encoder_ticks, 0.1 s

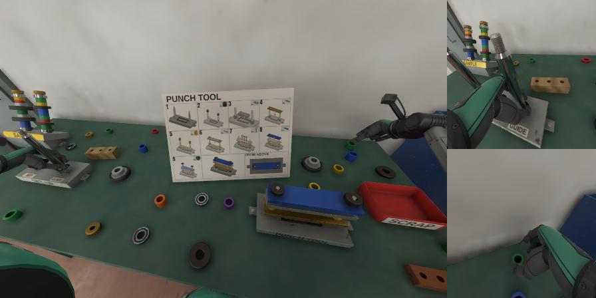R joints 61 32 -19 55 37 -56 43, 741 -390 56, 31 41 -86, 80 -60 0, 29, tips 15 16 124, 15 77 126, 6 43 75, -10 40 66, -22 39 60. L joints -31 55 59 83 84 -53 8, 375 693 63, 36 -27 -89, -74 -67 -9, 14, tips 22 -33 124, 24 -62 125, 7 -61 122, -10 -40 64, -21 -39 58. Torso joints 211. Base. Head 13 33. Camera 155 15 446, 72 19 -67, 23 -97 -4
2737,2417,1830,2679,2468,1409,2537,29,15,16,124,15,77,126,6,43,75,-10,40,66,-22,39,60,1694,2676,2714,2989,3000,1443,2141,14,22,-33,124,24,-62,125,7,-61,122,-10,-40,64,-21,-39,58,211,0,0,2048,2198,2425

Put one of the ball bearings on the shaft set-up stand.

2744,2412,1826,2676,2462,1407,2541,29,15,16,124,15,78,126,6,43,75,-10,40,67,-20,39,60,1701,2680,2689,2971,3002,1445,2137,16,15,-31,124,24,-62,125,6,-62,126,-10,-40,65,-21,-39,58,210,0,0,2048,2198,2425
